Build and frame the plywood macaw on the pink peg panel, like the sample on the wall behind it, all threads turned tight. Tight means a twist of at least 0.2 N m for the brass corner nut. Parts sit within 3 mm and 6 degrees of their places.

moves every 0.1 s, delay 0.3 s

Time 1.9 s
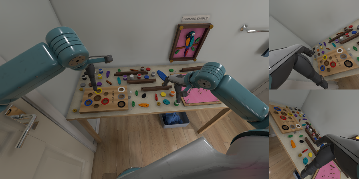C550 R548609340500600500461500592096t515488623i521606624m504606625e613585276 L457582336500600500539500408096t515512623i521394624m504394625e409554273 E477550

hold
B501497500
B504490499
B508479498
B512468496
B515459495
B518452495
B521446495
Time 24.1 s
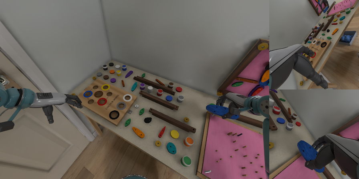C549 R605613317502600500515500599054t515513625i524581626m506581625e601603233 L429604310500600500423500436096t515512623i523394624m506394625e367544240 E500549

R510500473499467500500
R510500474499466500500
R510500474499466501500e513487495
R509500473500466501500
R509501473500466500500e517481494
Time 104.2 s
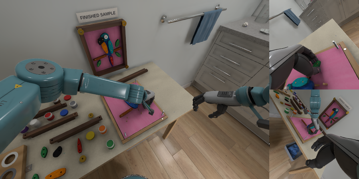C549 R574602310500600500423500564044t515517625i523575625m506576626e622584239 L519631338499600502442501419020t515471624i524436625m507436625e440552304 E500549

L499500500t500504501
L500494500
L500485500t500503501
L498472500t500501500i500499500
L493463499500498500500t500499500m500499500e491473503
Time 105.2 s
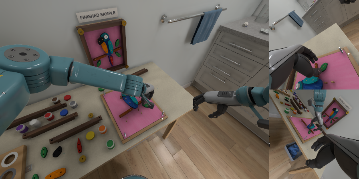C549 R574602310500600500423499564044t515517625i523575625m506576626e622584238 L515617337499600502445501416029t515476625i524432625m507432625e434542305 E500549

L451500492500481501500e468499490
L451501492500481501500e468502488
L451501492500481500500e470499487
L452500492499481500500
L451500492499482500500
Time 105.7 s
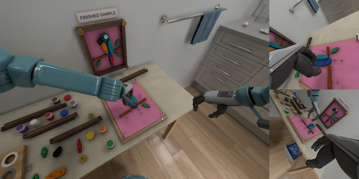C549 R574602310500600500423499564044t515517625i523575625m506576626e622584239 L490613333499600502476501403028t515475625i524432625m507431625e416540301 E500549

L451500492500482501500
L451501491500481501500e473500481
L452500492500481500500e473498479
L452500492500481500500e473499477
L451500492499481500500e474500475
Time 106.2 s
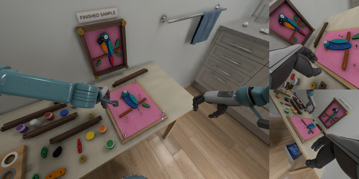C549 R574602310500600500423499564044t515517625i523575625m506576626e622584238 L464613329499600501510501401028t515475625i524432625m507431625e398540292 E500549

L451500492499482500500e475500473
L451500492500482501500e476500472
L452500492500481501500e479499473
L451500492500481500500
L451500492500481500500
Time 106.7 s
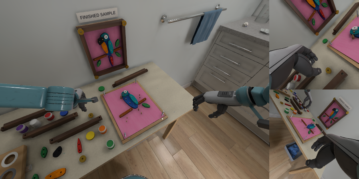C549 R574602310500600500423499564044t515517625i523575625m506576626e622584238 L438613324500600500544500410028t515475625i524432625m507431625e384540279 E500549

L451500492500481500500
L452500492500481500500
L452500492500481500500
L451500492500482501500
L451500492500482501500
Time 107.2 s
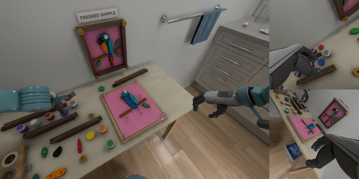C549 R574602310500600500423499564044t515517625i523575625m506576626e622584239 L412613320500600500572500430028t515475625i524432625m507431625e373540263 E500549

L451500492500481500500
L452500492500481500500
L452500492500481500500
L451500492500482500500
L451500492500482500500
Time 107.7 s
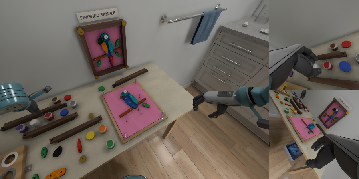C549 R574602310500600500423499564044t515517625i523575625m506576626e622584238 L386613316500600500591500459028t515475625i524432625m507431625e368541249 E500549

L451499492500481501500
L452499492500481501500
L452500491500481500500
L451500492500482500500
L451500492500482501500
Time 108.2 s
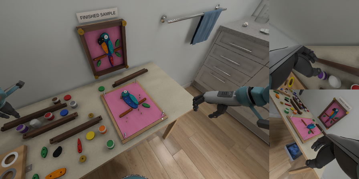C549 R574602310500600500423499564044t515517625i523575625m506576626e622584239 L360613311500600500600500492028t515475625i524432625m507431625e367541242 E500549

L452502492500481501500e501496513
L453508492500482501500e504498519
L455513494501483501500
L469521495500488501500
L483523498500494501500
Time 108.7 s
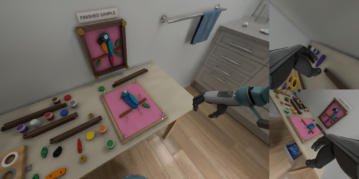C549 R574602310500600500423499564044t515517625i523575625m506576626e622584239 L335614307501600500597500526028t515475625i524432625m507431625e367541245 E500549

L494515499
hold
hold
L498510497500500500500t500502500i500497500m500498500
L496519495t500504500i500495500m500496500
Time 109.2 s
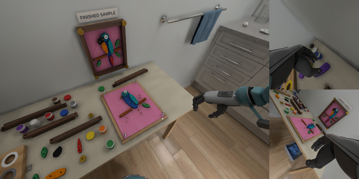C549 R574602310500600500423500564044t515517625i523575625m506576626e622584238 L321622305500600500590500543028t515475625i524432625m507431625e370543254 E500549

L497524496i500496500
L499522499
L500518500
L500513499
L500510499
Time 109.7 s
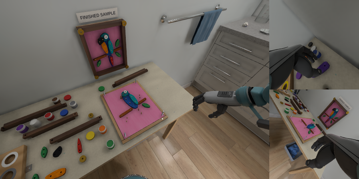C549 R574602310500600500423500564044t515517625i523575625m506576626e622584239 L320629303500600500590500543035t515478625i524428625m507428625e371546256 E500549

L499507499i500497500
L498504499500500499500i500496501
hold
Li501495501
hold
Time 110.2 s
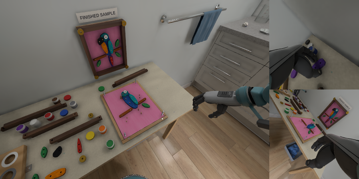C549 R574602311500600500423499564044t515517625i523575625m506576626e622584239 L320635304499600500590500543035t515479625i523430625m507427625e372549259 E500549

Lt501496500i501502500m500503500
Lt500494500i500505500m500505500
Li500505500
Lt500493500i500504500m500505500
Lt501497499i500501499m499500500
L500503499t501494498i500503499m499502499
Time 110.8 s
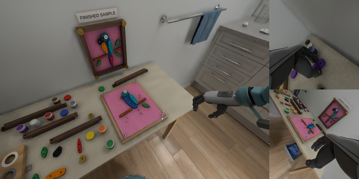C549 R574602311500600500423499564044t515517625i523575625m506576626e622584239 L319635304500600501590500543032t515478625i524432626m507431625e372549259 E500549

Lt501494499i500503500
L499500499i500503500m500502500
L500498499
L500493500
L500487500i499503499
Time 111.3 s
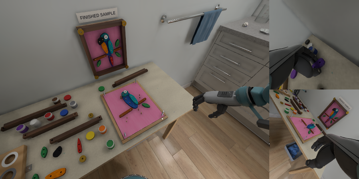C549 R574602311500600500423499564044t515517625i523575625m506576626e622584239 L319635303500600501590499543025t515475624i524435625m506434624e372549259 E500549

L500481500
L500475500
L500469500
L500466500
L500469500
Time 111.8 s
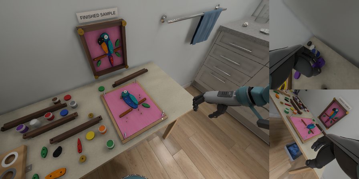C549 R574602310500600500423500564044t515517625i523575625m506576626e622584239 L320629303500600500590500543024t515474625i524435625m506434625e371546256 E500549

L500476500
L500487500
hold
hold
hold
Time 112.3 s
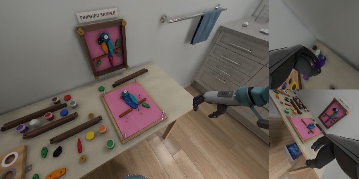C549 R574602310500600500423500564044t515517625i523575625m506576626e622584239 L320614303500600500590500543024t515474625i524435625m506434625e368542250 E500549

B500498501
B500493504
B500486508
B501477512
B501469516
B501463520
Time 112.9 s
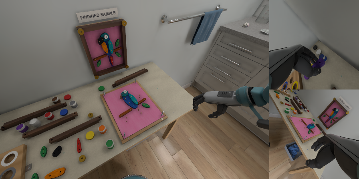C549 R574602310500600500423500564044t515517625i523575625m506576626e622584238 L320614303500600500590499543024t515474625i524435625m506434625e368541250 E500549

B502457523
B502451526
B502445529
B503440531
B503437533
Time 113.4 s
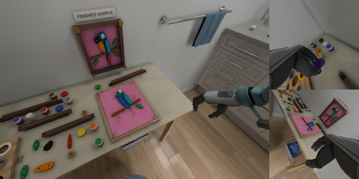C549 R574602311500600500423500564044t515517625i523575625m506576626e620584237 L320614303500600500590499543024t515474625i524435625m506434625e366541251 E500549

B503434535
B503432537
B504430538
B504429537
B504430537
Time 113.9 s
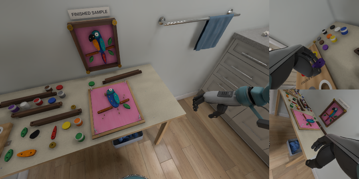C549 R574602310500600500423500564044t515517625i523575625m506576626e619584237 L320614303500600500590500543024t515474625i524435625m506434625e365541251 E500549

B503431537
B503433536
B503436534
B503440532
B503445529
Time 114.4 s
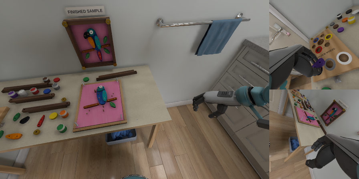C549 R574602310500600500423500564044t515517625i523575625m506576626e619584237 L320613303500600500590500543024t515474625i524435625m506434625e365541251 E500549

B502450527
B501455524
B501461521
B501468517
B501476513
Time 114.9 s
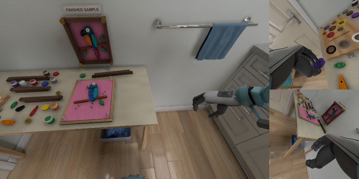C549 R574602310500600500423500564044t515517625i523575625m506576626e619584237 L319613303500600500590500543024t515474625i524435625m506434625e366541251 E500549

B501483509
B500491505
hold
hold
hold
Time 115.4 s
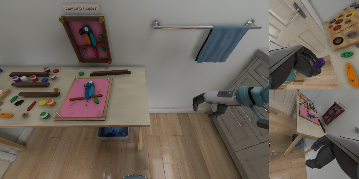C549 R574602311500600500423499564044t515517625i523575625m506576626e621584238 L319613303500600500590500543024t515474625i524435625m506434625e368541250 E500549

hold
hold
hold
L512500504500501500500
L527500509500503500500
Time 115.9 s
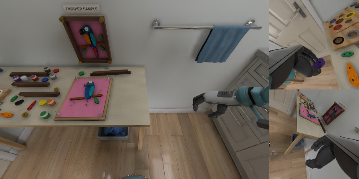C549 R574602310500600500423500564044t515517625i523575625m506576626e622584238 L319613303500600500590500543024t515474625i524435625m506434625e368541249 E500549

L540499514499504500500
L547500516499505500500
L550500518499506500500
L550500517499505500500
L551500518499505500500t499496499
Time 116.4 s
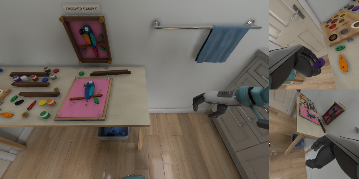C549 R574602310500600500423500564044t515517625i523575625m506576626e622584239 L332613308500600500592500539024t515474625i524435625m506434625e368541249 E500549

L551501517500505500500e507498521
L551501518500506500500
L550499518499506500500
L551500517499505499500
L551500517499505499500
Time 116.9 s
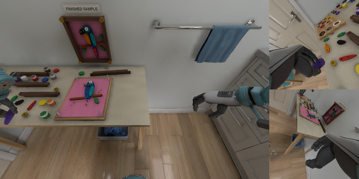C549 R574602311500600500423500564044t515517625i523575625m506576626e622584239 L359614317499600499596502530024t514474624i524435625m506434625e370541256 E500549

L551500518499506500500t502496499e518500531
L550500517499506500500e520499531
L550500517500505500500e522501530
L551500518500505500500e526502532
L551500518500505500500
